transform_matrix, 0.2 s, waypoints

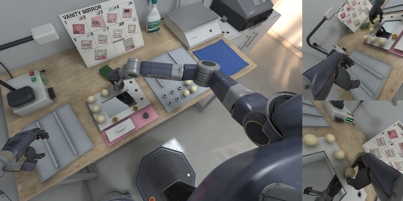R 601 54 936, 1 1 -100, 85 53 1, 18, tips 15 23 124, 16 68 125, 6 45 63, -10 43 56, -22 42 51. L 415 421 1043, 0 -1 -100, -94 34 0, 52, tips 15 -14 124, 20 -79 125, 4 -81 126, -13 -81 122, -28 -82 109. Base. Camera 153 118 1611, 37 -24 -90, -49 -87 3
right matrix: -0.531 0.847 0.006 0.601 0.847 0.531 0.012 0.054 0.007 0.011 -1.000 0.936; gripper: 0.018; thumb: 0.015 0.023 0.124; index: 0.016 0.068 0.125; middle: 0.006 0.045 0.063; ring: -0.010 0.043 0.056; little: -0.022 0.042 0.051
left matrix: -0.338 -0.941 0.003 0.415 -0.941 0.338 -0.006 0.421 0.004 -0.005 -1.000 1.043; gripper: 0.052; thumb: 0.015 -0.014 0.124; index: 0.020 -0.079 0.125; middle: 0.004 -0.081 0.126; ring: -0.013 -0.081 0.122; little: -0.028 -0.082 0.109
base: 0.000 0.000 0.000

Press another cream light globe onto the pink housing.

right matrix: -0.537 0.843 0.004 0.600 0.843 0.537 -0.002 0.053 -0.004 0.002 -1.000 0.932; gripper: 0.003; thumb: 0.017 0.046 0.118; index: 0.018 0.047 0.119; little: -0.021 0.041 0.052
left matrix: -0.338 -0.941 0.002 0.417 -0.941 0.338 -0.005 0.421 0.004 -0.003 -1.000 1.042; thumb: 0.015 -0.013 0.125
